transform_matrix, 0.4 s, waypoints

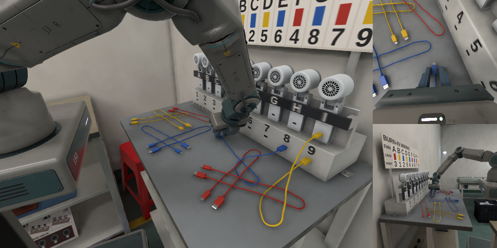R 596 54 819, 4 57 -82, 100 -6 0, 22. Camera 310 -468 1173, 26 85 -46, 94 -32 -7
matrix: 0.051 0.998 0.038 0.596 0.818 -0.064 0.571 0.054 0.573 0.002 -0.820 0.819; gripper: 0.022

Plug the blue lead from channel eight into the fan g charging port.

matrix: 0.058 0.997 0.045 0.596 0.818 -0.073 0.570 0.054 0.572 0.003 -0.820 0.814; gripper: 0.000
